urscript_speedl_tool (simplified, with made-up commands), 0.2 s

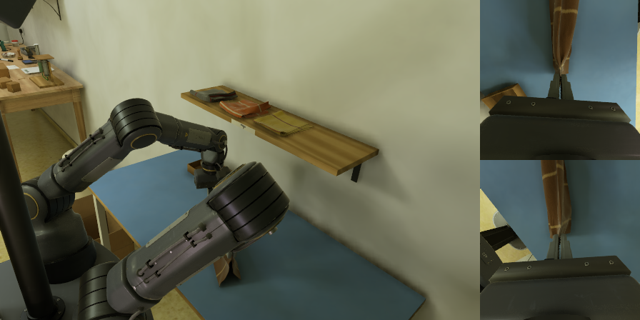R 16 679 720, -4 98 17, 96 0 28, 3. L -50 679 939, 3 100 -9, -96 0 -27, 3. Base. Camera 784, 3 48 88, 100 -6 0

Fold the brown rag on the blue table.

right: speedl(in_tool([-0.073, -0.064, -0.080, -0.05, 0.00, 0.50]), a=5)
right: rq_move(252)
left: speedl(in_tool([0.093, -0.053, -0.055, -0.04, -0.11, 0.51]), a=5)
left: rq_move(252)
set_base([0.000, 0.000, 0.00])
